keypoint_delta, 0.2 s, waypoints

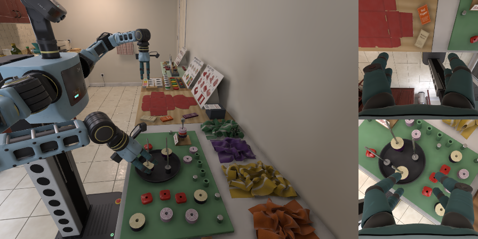R -112 422 464, 40 84 37, 68 0 -73, 64, tips 19 -40 131, 19 40 131, -19 40 131, -19 -40 131. L -204 274 1073, 0 100 0, 14 0 -99, 112, tips 19 66 131, 19 -66 131, -19 -66 131, -19 66 131. Base. Camera 1444, 1 48 88, 100 -2 0

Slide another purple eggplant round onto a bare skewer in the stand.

R498520442508504496500503477t500500500m500500500r500500500 L500500500 B500500500
